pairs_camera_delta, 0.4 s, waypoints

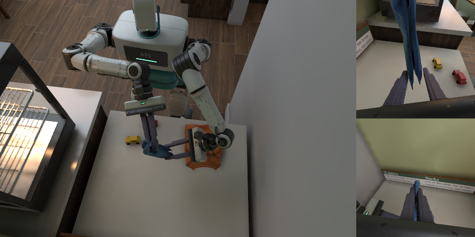R -86 96 807, 17 98 9, -98 16 14, 6. L -43 141 989, -83 26 49, -10 -94 34, 40. Base. Camera 1829, 1 -50 -87

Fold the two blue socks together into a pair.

R: position x=+0 y=-1 z=+0 rotation rx=-0.1 ry=-0.4 rz=+0.8 grip=-3 | L: position x=+0 y=+0 z=+0 rotation rx=-0.1 ry=+0.0 rz=-0.1 grip=-15 | base forward=+0 left=+0 turn_left=+0.0
